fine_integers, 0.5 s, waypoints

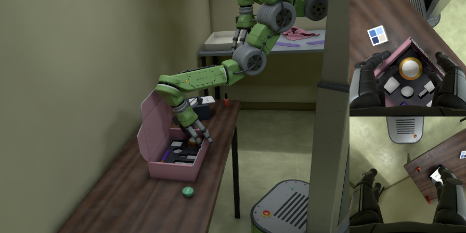R 317 24 288, 0 0 -100, 0 100 0, 126, tips 18 -74 147, 18 74 147, -18 74 147, -18 -74 147. L 248 462 53, -9 -35 -93, -96 26 -1, 96, tips 19 67 147, 18 -45 147, -18 -27 147, -18 42 147. Base. Camera -529 1207 673, 69 -58 -44, -68 -72 -12
31748,2371,28797,0,-31398,27,12610,1842,-7383,14668,1842,7365,14673,-1842,7365,14673,-1842,-7364,14674,24779,46242,5330,17205,-22537,3256,9588,1882,6723,14698,1842,-4464,14689,-1842,-2695,14741,-1842,4153,14677,0,0,0

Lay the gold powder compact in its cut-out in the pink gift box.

31746,2348,28797,0,-31398,10,12610,1842,-7381,14668,1842,7362,14675,-1842,7362,14675,-1842,-7362,14675,24745,46370,5212,17223,-22549,3233,9504,1878,6698,14700,1842,-4436,14692,-1842,-1771,14525,-1842,3114,14589,-4,12,-2
